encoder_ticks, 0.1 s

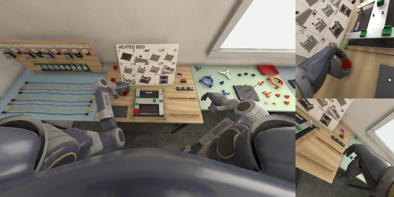R joints 29 -3 20 130 28 -99 -37, 321 -340 153, 0 0 -100, 100 0 0, 67, tips 15 5 124, 24 87 125, 6 88 125, -10 40 66, -21 40 59. L joints -25 16 44 85 23 -80 -66, 484 179 16, 0 0 -100, -70 71 0, 32, tips 15 -23 124, 24 -69 125, 6 -70 125, -10 -40 59, -21 -40 54. Torso joints 664. Base. Head 0 63. Camera 96 0 685, 45 0 -89, 0 -100 0
2374,2009,2274,3525,2369,926,1628,67,15,5,124,24,87,125,6,88,125,-10,40,66,-21,40,59,1760,2226,2553,3016,2304,1136,1297,32,15,-23,124,24,-69,125,6,-70,125,-10,-40,59,-21,-40,54,664,0,0,2048,2047,2764

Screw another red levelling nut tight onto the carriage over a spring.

2374,2009,2274,3525,2370,927,1628,67,15,6,124,24,88,125,6,88,125,-10,40,66,-21,40,59,1767,2236,2547,3046,2301,1099,1300,17,16,-36,121,23,-62,123,6,-63,123,-10,-41,57,-21,-41,52,664,0,0,2048,2048,2763
